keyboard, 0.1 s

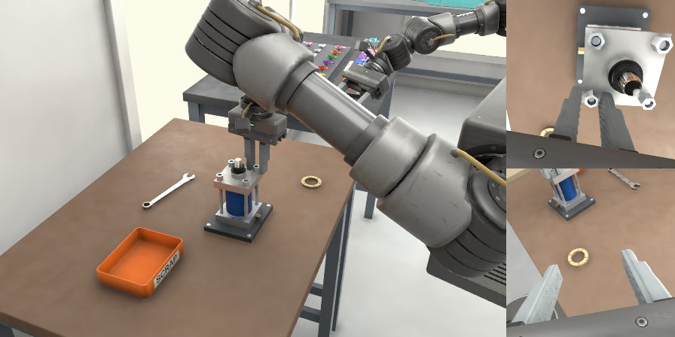R 218 503 1105, -69 50 -52, -60 0 80, 66. L 7 527 865, 0 100 0, -85 0 53, 20. Base. Camera 658, 0 53 85, 100 0 0

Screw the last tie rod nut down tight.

L> x20
